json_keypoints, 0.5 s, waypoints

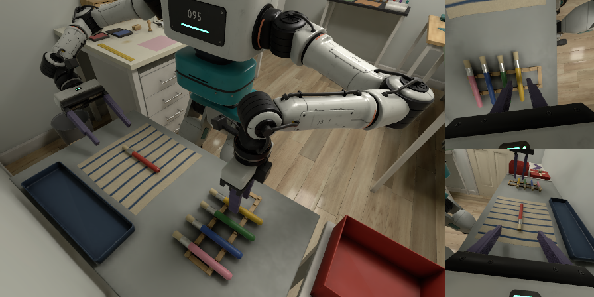R 427 -108 50, 1 84 -55, 100 -1 0, 100. L 393 340 51, 0 0 -100, -100 -1 0, 40. Base. Camera 671 448 523, -60 -37 -71, -57 82 6
{"right": {"points": [424.9, -208.4, 115.5, 366.6, -106.9, 49.9, 486.6, -108.6, 50.2]}, "left": {"points": [392.6, 340.7, 170.7, 363.1, 340.1, 50.7, 422.7, 340.7, 50.8]}, "base": [0.0, 0.0, 0.000]}

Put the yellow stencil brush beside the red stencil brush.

{"right": {"points": [425.1, -208.2, 115.4, 366.7, -106.8, 49.8, 486.7, -108.5, 50.2]}, "left": {"points": [393.5, 341.8, 142.7, 383.8, 341.3, 22.7, 403.8, 341.3, 22.7]}, "base": [-0.2, 0.0, 0.000]}
